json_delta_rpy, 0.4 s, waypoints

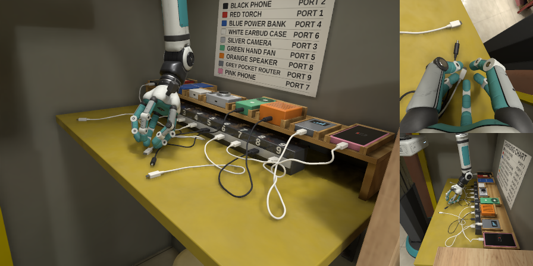R 363 -99 37, -57 -30 -76, -24 95 -20, 33, tips 0 -24 147, 23 -7 147, 14 20 146, -14 20 146, -23 -7 147. Base. Camera 27 -681 300, 62 71 -34, 77 -64 5

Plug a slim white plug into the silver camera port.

{"arm": {"position": {"x": 4.7, "y": 3.2, "z": -15.1}, "rotation": {"roll": 0.0, "pitch": 0.0, "yaw": 3.0}, "grip": 0.18, "thumb": {"thumb_x": 0.0, "thumb_y": 3.5, "thumb_z": 0.0}, "index": {"index_x": -3.5, "index_y": 1.5, "index_z": 0.0}, "middle": {"middle_x": -2.0, "middle_y": -2.5, "middle_z": 0.0}, "ring": {"ring_x": 1.0, "ring_y": -2.5, "ring_z": 0.0}, "little": {"little_x": 3.5, "little_y": 1.5, "little_z": 0.0}}}
